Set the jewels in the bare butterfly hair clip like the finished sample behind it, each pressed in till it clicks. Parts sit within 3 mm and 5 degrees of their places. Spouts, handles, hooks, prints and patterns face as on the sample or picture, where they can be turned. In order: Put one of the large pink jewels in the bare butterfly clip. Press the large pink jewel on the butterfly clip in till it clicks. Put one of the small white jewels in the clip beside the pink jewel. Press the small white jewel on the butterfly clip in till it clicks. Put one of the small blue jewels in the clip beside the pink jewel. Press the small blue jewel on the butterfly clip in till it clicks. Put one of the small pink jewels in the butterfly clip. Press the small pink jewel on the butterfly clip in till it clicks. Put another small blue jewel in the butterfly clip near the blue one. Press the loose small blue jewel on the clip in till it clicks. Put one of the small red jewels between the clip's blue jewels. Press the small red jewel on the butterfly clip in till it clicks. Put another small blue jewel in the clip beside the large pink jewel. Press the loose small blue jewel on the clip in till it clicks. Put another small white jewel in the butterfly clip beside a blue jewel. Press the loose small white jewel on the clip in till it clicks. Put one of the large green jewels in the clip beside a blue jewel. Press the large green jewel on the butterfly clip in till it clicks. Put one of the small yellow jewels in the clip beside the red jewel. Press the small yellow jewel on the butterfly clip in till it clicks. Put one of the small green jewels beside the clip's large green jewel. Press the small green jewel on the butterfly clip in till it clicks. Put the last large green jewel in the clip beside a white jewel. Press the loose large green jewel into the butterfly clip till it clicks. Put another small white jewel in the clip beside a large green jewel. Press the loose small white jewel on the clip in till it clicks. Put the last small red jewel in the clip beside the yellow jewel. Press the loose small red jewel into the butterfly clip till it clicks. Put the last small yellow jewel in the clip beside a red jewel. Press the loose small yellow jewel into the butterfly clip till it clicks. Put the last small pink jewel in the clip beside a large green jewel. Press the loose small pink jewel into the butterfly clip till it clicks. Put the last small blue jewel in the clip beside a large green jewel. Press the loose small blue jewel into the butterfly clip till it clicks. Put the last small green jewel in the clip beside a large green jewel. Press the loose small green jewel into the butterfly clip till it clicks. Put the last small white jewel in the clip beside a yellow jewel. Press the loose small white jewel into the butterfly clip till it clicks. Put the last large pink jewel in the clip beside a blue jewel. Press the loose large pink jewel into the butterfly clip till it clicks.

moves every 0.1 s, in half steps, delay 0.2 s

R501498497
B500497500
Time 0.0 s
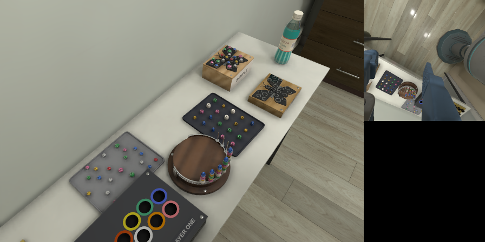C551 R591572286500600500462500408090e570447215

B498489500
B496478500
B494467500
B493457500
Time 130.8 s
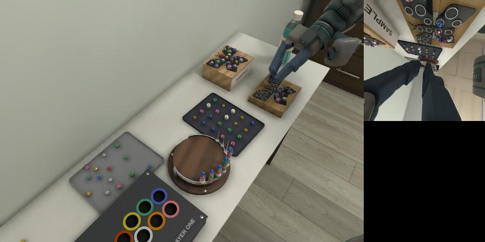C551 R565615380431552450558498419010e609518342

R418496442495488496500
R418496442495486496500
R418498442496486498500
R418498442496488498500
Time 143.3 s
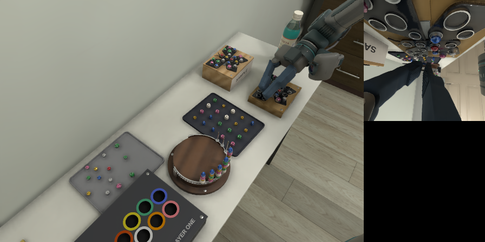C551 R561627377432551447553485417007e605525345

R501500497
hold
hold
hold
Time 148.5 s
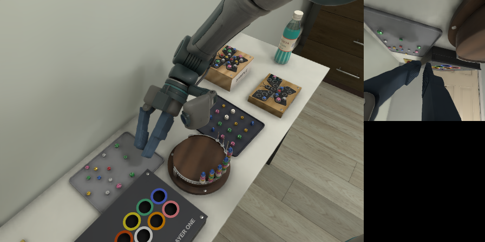C551 R480622324456552427582489443009e547516322

R433528439499490498500
R442528450499492498500
R456522460499494498500
R473514475
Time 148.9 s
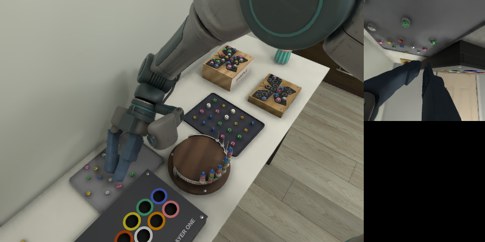C551 R463627310465551422587486452009e536524316

R486506486500498500500
R496502493
hold
hold
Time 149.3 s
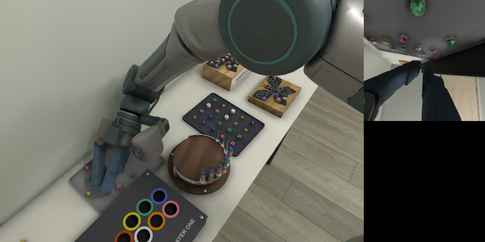C551 R458630306468551420588485455009e530530313

hold
R498504497
R497512495
R498516494
R499516496501500502500
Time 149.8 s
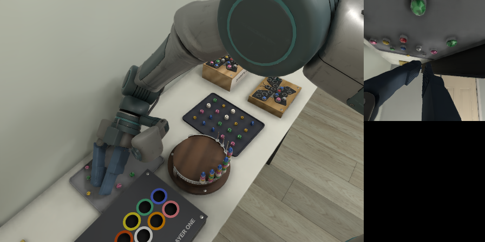C551 R458630305467551420588485455009e530531313

R499512496
R501508497
R501502497
R502502499
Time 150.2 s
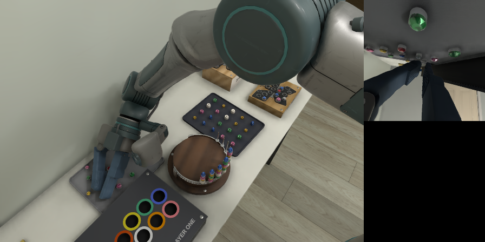C551 R457635305467551420588486455009e529533313

R499500498
hold
R499498498
hold
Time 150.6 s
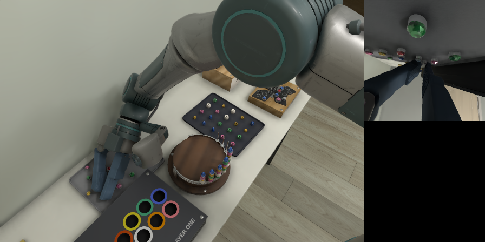C551 R457635305467551421588486455009e529534313

hold
R501498497500500500503
R501498497500500500503
R502498499500500500497
hold
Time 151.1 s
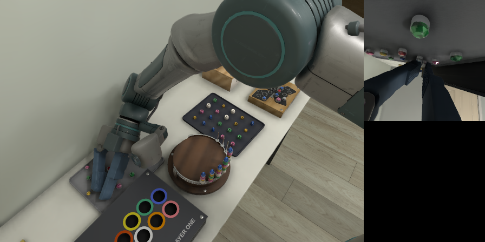C551 R457635305467551421588486455011e529534313

hold
hold
hold
hold
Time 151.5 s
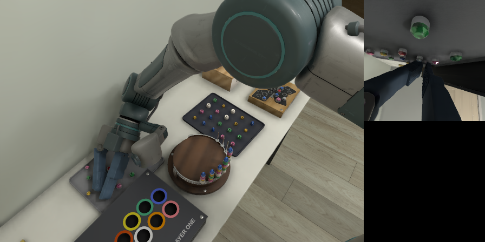C551 R457635305467551420588486455006e529535313

R501494497
R500488500
R501480502
R502474503
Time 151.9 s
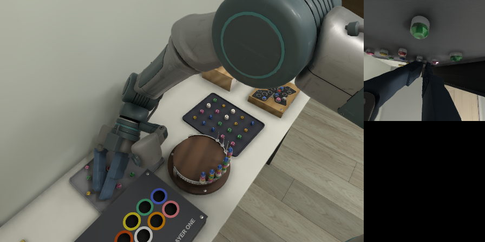C551 R457635305467551420588486455006e529534313

R503480501
hold
hold
hold
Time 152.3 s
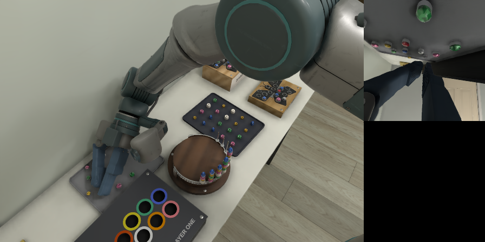C551 R457632306467551421588486454006e530532313

R502494499500500500504
R502492499
R502492499
hold
hold
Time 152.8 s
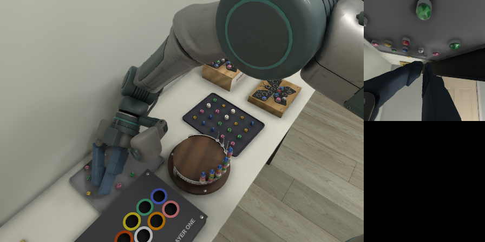C551 R457631306467551420588486455006e530531313

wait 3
R501504494
R502510492
R501514490
R500514493
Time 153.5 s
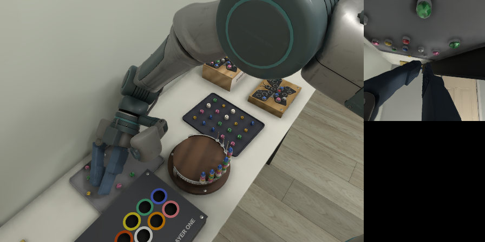C551 R457631306467551420588486455009e530531313

R499512496
R501506497
R502502499
R502502499
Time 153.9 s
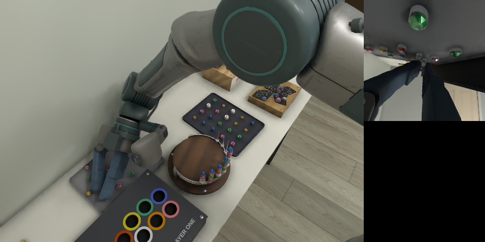C551 R457634304467551420588486455009e529534313

R499502498
hold
hold
hold
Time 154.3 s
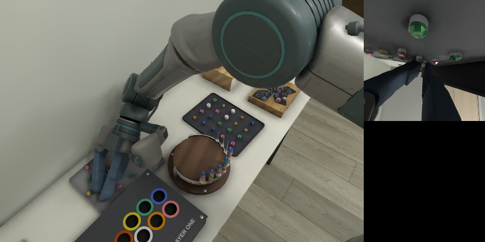C551 R457635304467551420588486455009e529534313

R499498498500500500503
R499498498500500500503
R501498497500500500503
R501498497501500502503
R501498497501500502503
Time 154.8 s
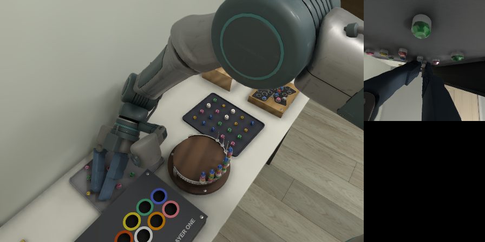C551 R456635305467551420588485455009e529535313

R501498497500500500496
hold
hold
hold
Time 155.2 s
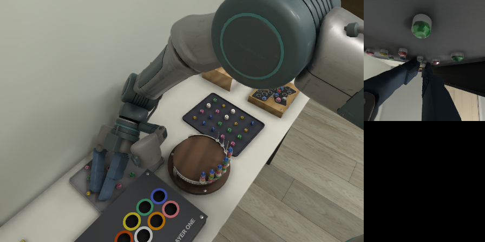C551 R456635305467551420588486455008e529535313

hold
R501494497
R502488499
R503480501
R504476502
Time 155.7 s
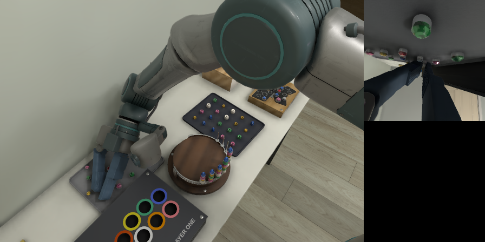C551 R456635304467551420588486455007e529535313

R503482501
R502490499
hold
hold
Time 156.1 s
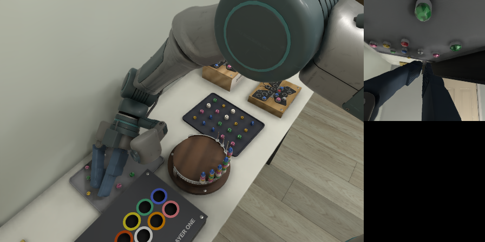C551 R457632305467551420588486455007e530532313

R511482505500502500500
R524466515500504500500
R548452533501508502500
R567454547501510502500
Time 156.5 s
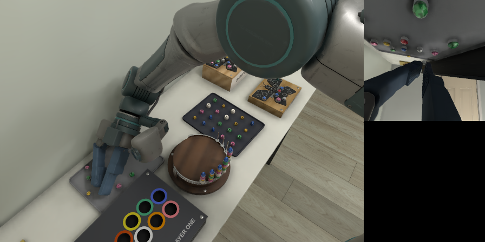C551 R458630306467551421588486454007e530531313

R579464558500512500500
R584478561499512498500
R587488562499512498500
R586494560500512500500
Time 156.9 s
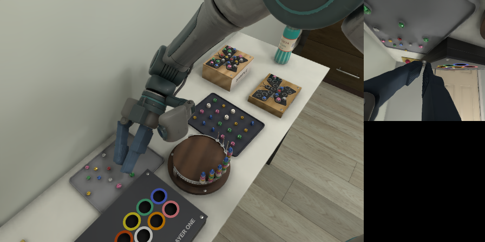C551 R470623315461551423584486448007e540520318

R586496560502512499500
R586498560502512499500
R586498560500512500500
R586498560500512500500
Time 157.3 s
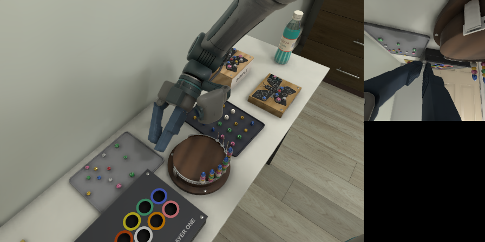C551 R487621328454551427579486440007e552515325

R586498560500512500500
R586496560502512499500
R586498560502512499500
R586498560500512500500
